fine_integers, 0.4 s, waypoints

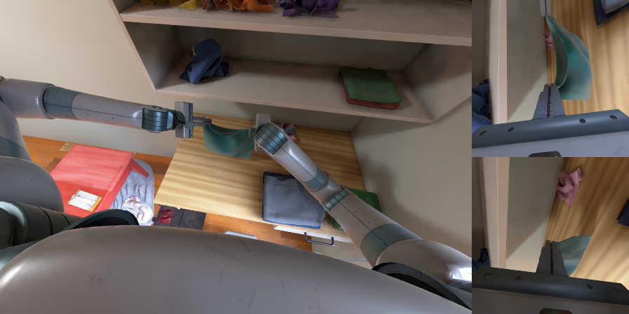R 600 8 1124, 73 16 -67, -66 -11 -74, 2. L 603 224 1124, 67 -38 -64, -71 -7 -70, 4. Base. Head 10 58. Camera 124 13 1642, 52 9 -85, 17 -98 0
59999,756,112389,-18388,15393,-6558,237,60265,22426,112378,-17727,19462,-11627,350,0,0,0,1745,10130

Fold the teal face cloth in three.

58921,851,112514,-18840,16326,-6234,131,59121,23649,112355,-19393,20367,-13728,146,12,-3,0,1744,10130
